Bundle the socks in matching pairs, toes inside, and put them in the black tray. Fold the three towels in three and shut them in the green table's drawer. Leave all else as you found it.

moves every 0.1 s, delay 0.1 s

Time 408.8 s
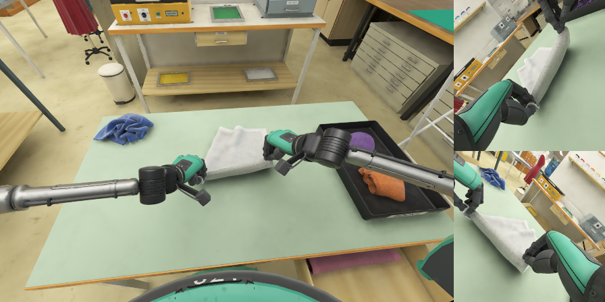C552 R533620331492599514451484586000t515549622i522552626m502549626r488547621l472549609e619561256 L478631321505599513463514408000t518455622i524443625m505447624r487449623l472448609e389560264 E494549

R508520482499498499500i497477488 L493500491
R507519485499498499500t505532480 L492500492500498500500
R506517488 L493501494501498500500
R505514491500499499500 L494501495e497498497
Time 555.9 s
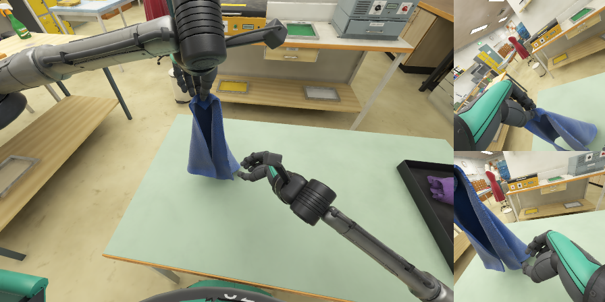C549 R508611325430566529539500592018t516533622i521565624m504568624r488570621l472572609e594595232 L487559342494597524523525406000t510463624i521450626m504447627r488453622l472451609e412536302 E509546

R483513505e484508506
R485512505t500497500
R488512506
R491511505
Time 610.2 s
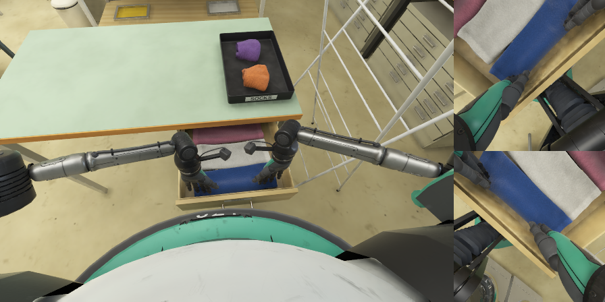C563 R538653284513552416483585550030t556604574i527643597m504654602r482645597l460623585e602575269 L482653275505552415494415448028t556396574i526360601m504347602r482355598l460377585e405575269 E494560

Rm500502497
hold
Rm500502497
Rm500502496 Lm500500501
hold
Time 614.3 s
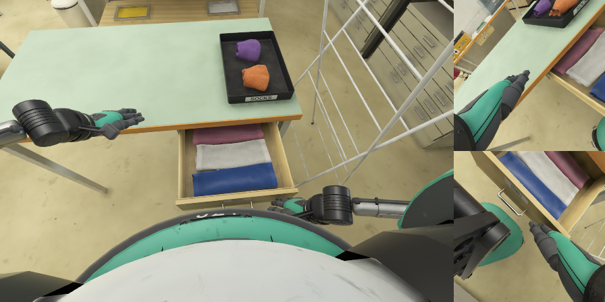C563 R547652258507583444474555579030t556604574i527643597m504654602r482645597l460623585e623554248 L427620315499599490485490402028t556396574i526360601m504347602r482355598l460377585e372540234 E494560

hold
hold
R499501503501500500500
R499502506502500500500
R499502508503501500500
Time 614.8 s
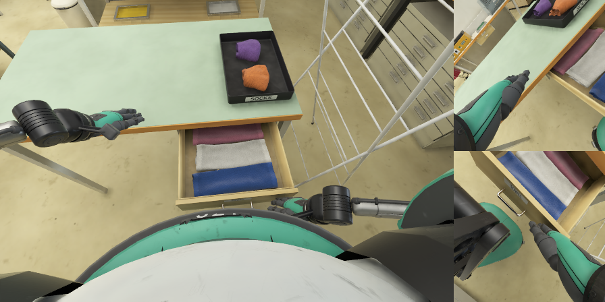C563 R547652259507584446474554580030t556604574i527643597m504653602r482645597l460623585e622555249 L427620314499599490485490402028t556396574i526359601m504347602r482355598l460377585e372540234 E494560

R499502509504501500500m500501499
R499504511505500501500m500501498
R498505515506500501500m499502498r499501498
R498506518508501501500m499502497
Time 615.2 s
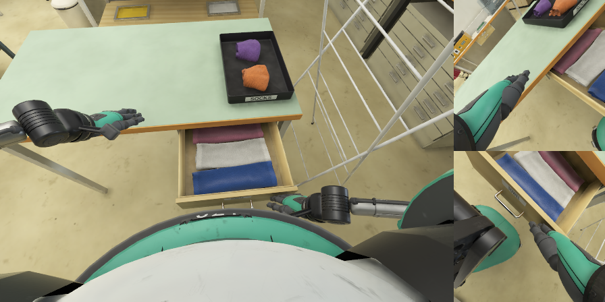C563 R547654263506587450474549583028t556604574i527643597m505649607r483642601l460623585e622556249 L427620315499599490485490402028t556396574i526359601m504347602r482355598l460377585e372540235 E494560

R497507522509501501500m499504495
R497508525510500501500m499504495r499504496e497506504
R497509527511500501500m499506493 Li500501500
R497508528511501501500m499507492r499504495 Li500497496
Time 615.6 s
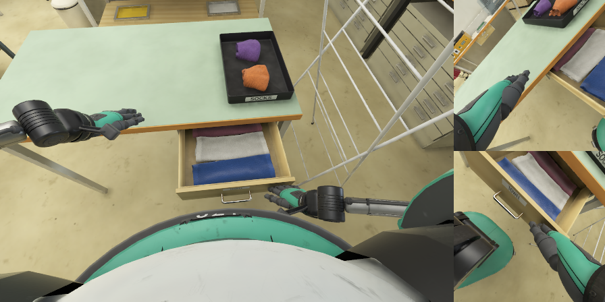C563 R545658272504592462474538589027t556604574i527643597m504649607r482642600l460623585e621558250 L427620315499599490485490402028t556396574i526360601m504347602r482355598l460377585e372540235 E494560

R497507529510501501500m499507492r499505494
R497507530509500501500m499507492r499505494
R497507530509500500500m499508491
R496506530509500500500
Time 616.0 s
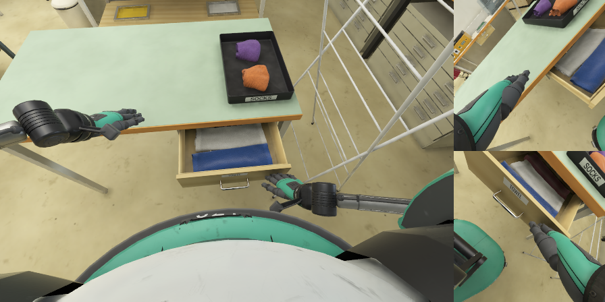C563 R544661282503596473474527593028t556604574i527643597m504651604r482645597l460623585e619563251 L427620315499599490485490402028t556396574i526359601m504347602r482355598l460377585e372540235 E494560

R496505530508500500500m499507492r500503496
R496504530508500500500m499507492 Li500501500
R496504530509500500500m499507491 Li501497496
R497503530509500501500m500508490r500501499
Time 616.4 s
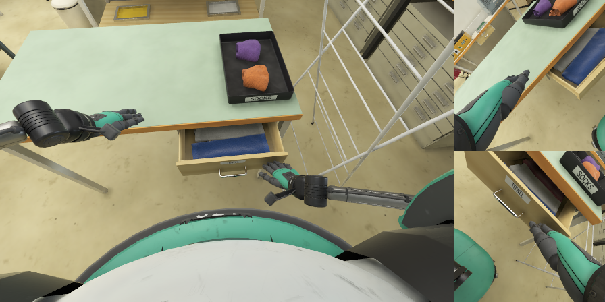C563 R543664293504598482475518595029t556604574i527643597m504652604r482647595l460623585e616567252 L427620315499599490485490402027t556396574i526361603m504347602r482355598l460377585e372540234 E494560

R497502531508500501500m500509489
R497502532506500501500r501500500
R496501532505500501500m499509488r500499501e493507511
R496501531505500501500r500498502e493506511 Li500501500
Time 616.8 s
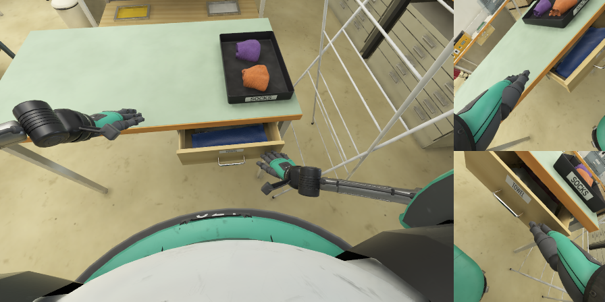C563 R542666304503599489475512596030t556604574i527643597m504653603r482647595l460623585e613570255 L427620315499599490485490402028t556396574i527359600m504347602r482355598l460377585e372540234 E494560

R496501531505500501500m499509487r500498502 Li500497496
R496500532505500501500m500508488
R496500532505500501500
R496500532505500501500
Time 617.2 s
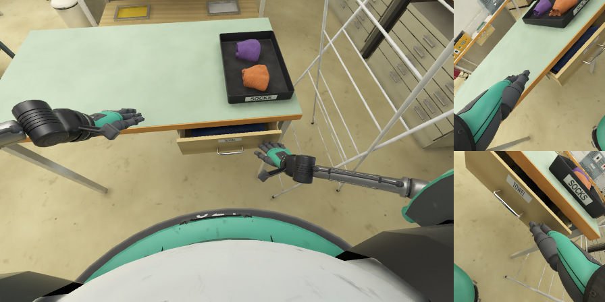C563 R541667316502600493475507596030t556604574i527643597m504654602r482645597l460623585e610573258 L427620315499599490485490402028t556396574i526359600m504347602r482355598l460377585e372540234 E494560

R497500531505500501500m500507489 Li500501500
R497499529504500501500m500508488 Li500497497
R497499526504500501500m500507489
R497498523m500508488
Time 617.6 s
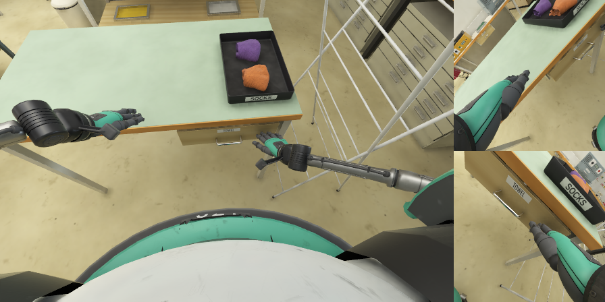C563 R539668326501600497475503597030t556604574i527643597m504654602r482645597l460623585e606576262 L427620314499599490485490402029t556396574i526358600m504347602r482355598l460377585e372540234 E494560

R498497519503500501500m500507489 Li500500499
R498497512m500508487 Li500500499
Rm500507488 Li500500499
Rm500508487 Li501497496
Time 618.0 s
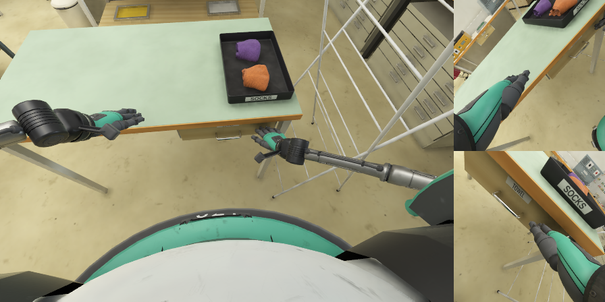C563 R539668330500600499475501597030t556604574i527643597m504654602r482645597l460623585e605576263 L427620314499599490485490402028t556396574i526360601m504347602r482355598l460377585e372540234 E494560

Rm500507488
Rm500508486
R499498506m500507487
R499498508m500508485 Li500497496
R499497509m500508485
R499498508m500506488
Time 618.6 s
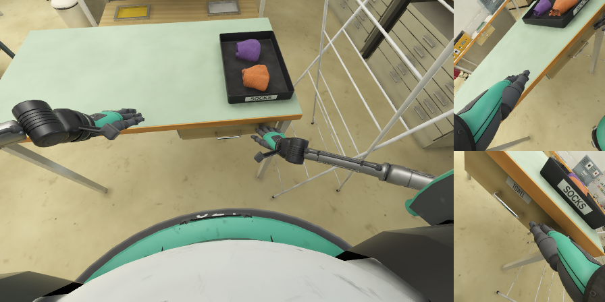C563 R539668331500600499475501597030t556604574i527643597m505653599r482645597l460623585e604577264 L427620315499599490485490402028t556396574i527360601m504347602r482355598l460377585e372540234 E494560

R499498509m500507489
R499498509
R499498509m500511488
Rm499511489
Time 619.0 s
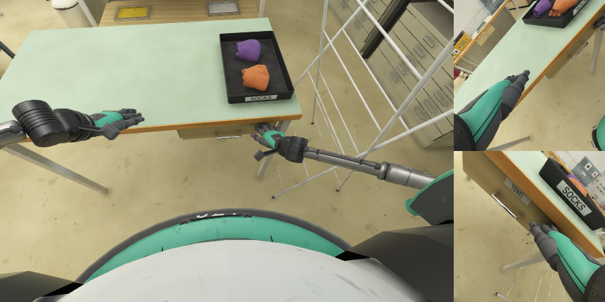C563 R539668333500600500475500597028t556604574i527643597m505650600r482645597l460623585e604577264 L427620315499599490485490402028t556396574i526360601m504347602r482355598l460377585e372540235 E494560

Rm499512489
Rm499512488
R500500508m499513487
Rm499513485
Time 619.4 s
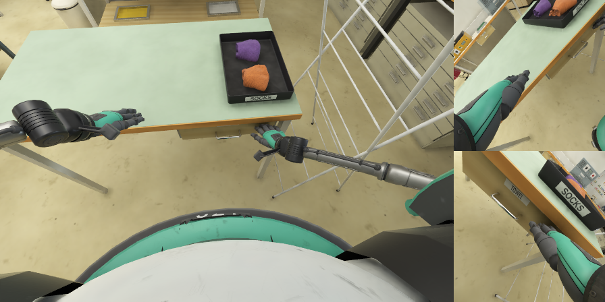C563 R538668333500600501475499597028t556604574i527643597m505649604r482645597l460623585e604577264 L427620315499599490485490402028t556396574i526359601m504347602r482355598l460377585e372540235 E494560

R500500507m499513485
R500500500m499512486
R501499491e505495499
R502497479e510492494
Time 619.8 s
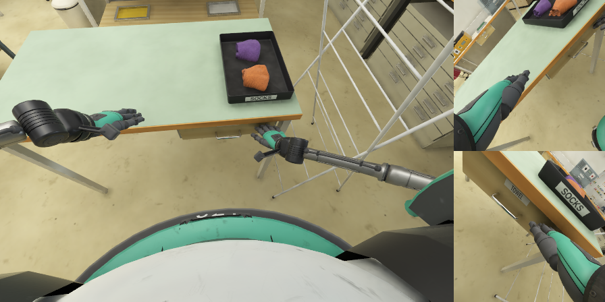C563 R539668331500600501475499597030t556604574i527643597m505653602r482645597l460623585e605577263 L427620314499599490485490402028t556396574i526359601m504347602r482355598l460377585e372540234 E494560

R504495470m499509487
R506492463499499500500m500499502
R507485463498498499500m500494508 Li500501500
R507477469497498499500m501492511 Li500497496
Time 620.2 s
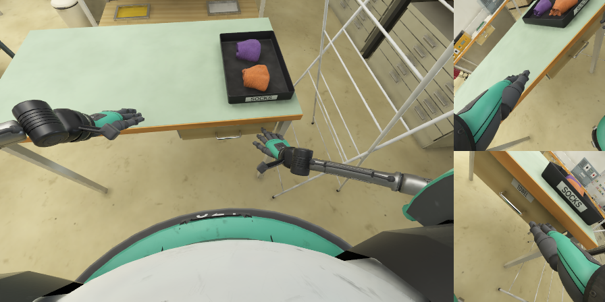C563 R541665319500600500474500597034t556604574i527643597m504661591r482645597l460623585e611572257 L427620314499599490485490402028t556396574i526359601m504347602r482355598l460377585e372540234 E494560

R507470477497499499500m501494508
R507463488496499499500
R506460496496498499500
R505461501497498500500
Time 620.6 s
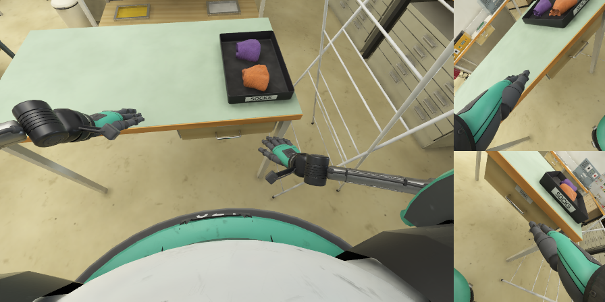C563 R544652310502600496472504596030t556604574i527643597m505654602r482645597l460623585e618561255 L427620314499599490485489402028t556396574i526359601m504347602r482355598l460377585e372540234 E494560

R505465501498498500500
R504470501498499499500 Li500501500
R503477501498499499500 Li501497496
R501487501
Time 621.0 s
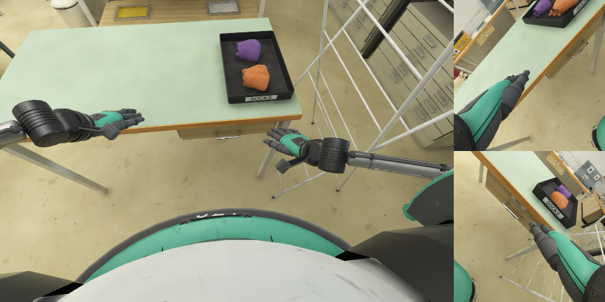C563 R545638311502600493470507595030t556604574i527643597m505653602r482645597l460623585e622553255 L427620314499599490485490402028t556396574i526361602m504347602r482355598l460377585e372540234 E494560

hold
R500499500
Li500497496
Li500497497r500499498
Lt510508505i499502502m500502503
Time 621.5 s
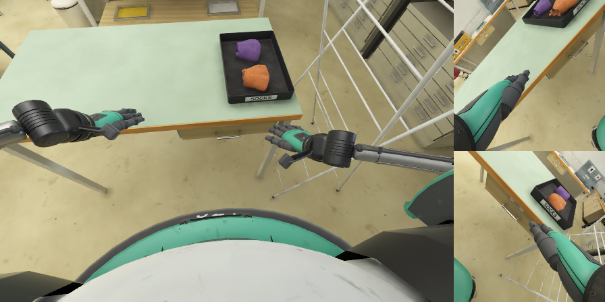C563 R546636311503600492470508595030t556604574i527643597m505653602r482645597l460623585e622552255 L427620314499599490485490402029t556396574i527359600m504347602r482355598l460377585e372540234 E494560

Lt522533521i497514513m500513512r501503503l501501502
Lt514562538i496525520m500524518r503516513l504506507
Lt480585544i496526518m500538518r504525518l508512513
Lt442585530i497520512m500534512r504527516l509514513
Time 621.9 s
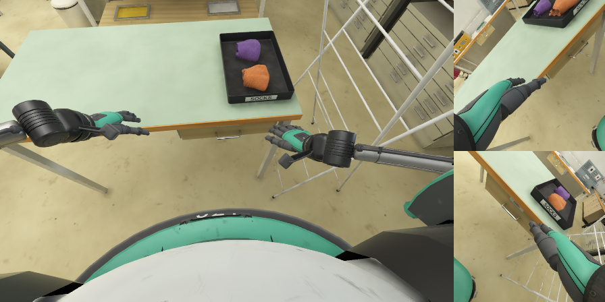C563 R546636311503600492470508595030t556604574i527643597m505653602r482645597l460623585e622552255 L427620314499599490485490402063t572454612i523381618m504372620r485371612l464383592e372540234 E494560

Lt450557512i498513506r502518509l507510508
Lt467529499r501512504l504505504
Lt487510497r500507502l502504503
hold
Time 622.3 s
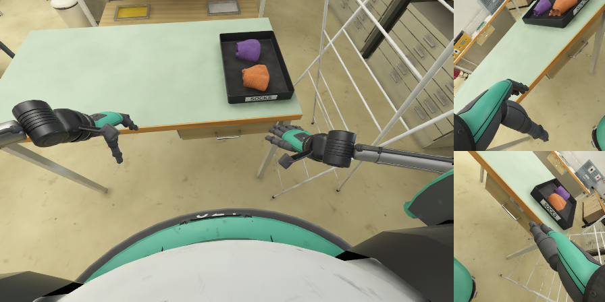C563 R546636311503600492470508595030t556604574i527643597m505653602r482645597l460623585e622552255 L427620314499599490485490402096t518511624i521395624m504393625r487392621l471394601e372540234 E494560

Rt510493504i499496505m500498502r500500501 Ll501501501
Rt523468521i497489512m499487512r501495506l501499502 Lt499501500
Rt514438538i496474521m499471519r503483515l504494507
Rt480414545i496472519m499466518r504475518l508487514
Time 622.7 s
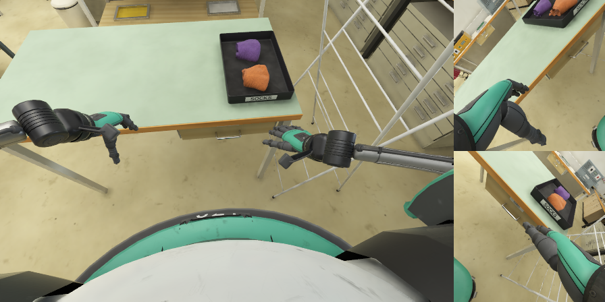C563 R546636311503600492470508595046t576575594i524631610m504639614r484638604l461621587e622552255 L427620314499599490485490402096t515512623i521395624m504393625r487393622l472396602e372540234 E494560

Rt441414530m500468511r503477515l510485514
Rt450444512i498486507m500480505r502479510l507491508
Rt467471499i499493504r501486505l504495504
Rt487490497l502497502
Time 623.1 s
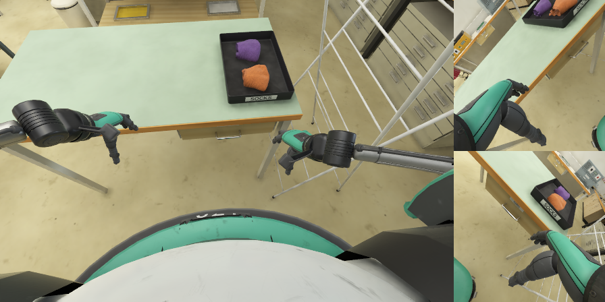C563 R546636311503600492470508595096t522492624i521608623m504607625r487610621l470607600e622552255 L427620314499599490485490402096t515512623i521395624m504393625r487393622l472396602e372540234 E494560

hold
hold
hold
hold
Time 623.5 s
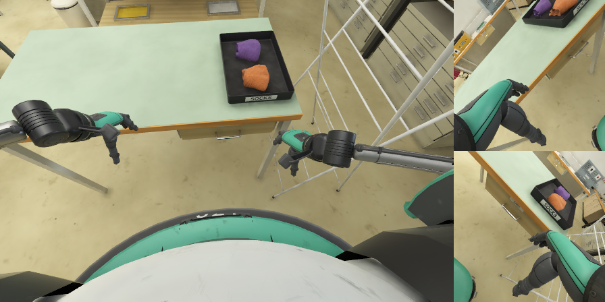C563 R546636311503600492470508595096t515488623i521606624m504606626r487607621l472605602e622552255 L427620314499599490485490402096t515512623i521395624m504393625r487393622l472396602e372540234 E494560

hold
hold
hold
hold
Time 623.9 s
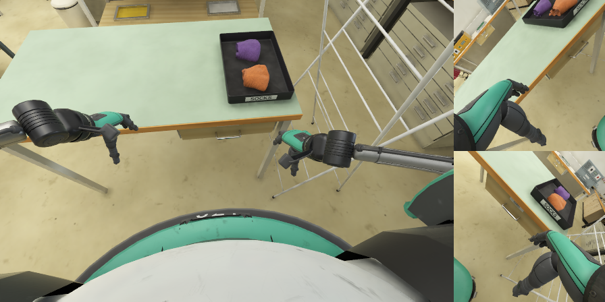C563 R546636311503600492470508595096t515488623i521606624m504606626r487607621l472605602e622552255 L427620314499599490485490402096t515512623i521395624m504393625r487393622l472396602e372540234 E494560

hold
hold
hold
hold
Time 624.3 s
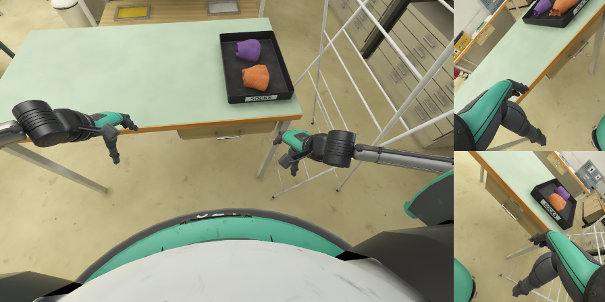C563 R546636311503600492470508595096t515488623i521606624m504606626r487607621l472605602e622552255 L427620314499599490485490402096t515512623i521395624m504393625r487393622l472396602e372540234 E494560

done
